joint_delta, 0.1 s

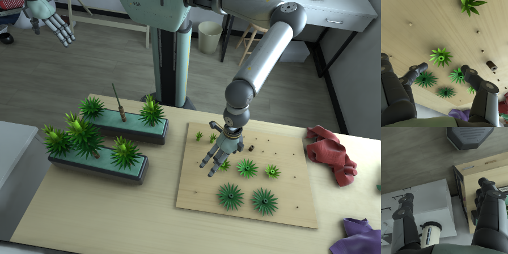R joints 154 62 -133 135 -84 30 64, 372 -318 252, 0 0 -100, 0 100 0, 126, tips 0 -75 145, 23 74 147, 0 74 147, -23 74 147. L joints 114 58 -131 88 -69 6 84, 552 486 80, 7 11 -99, -83 56 0, 68, tips 0 44 145, 23 -103 129, 0 -42 147, -23 -102 129. Torso joints 693. Base. Camera 941 411 805, -54 -11 -84, -31 95 8

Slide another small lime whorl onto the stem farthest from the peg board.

R501500500500499501500500t500500500i500500500m500500500r500500500 L466494523476510489489501t500501500i500500500m500500500r500501500 B500500500
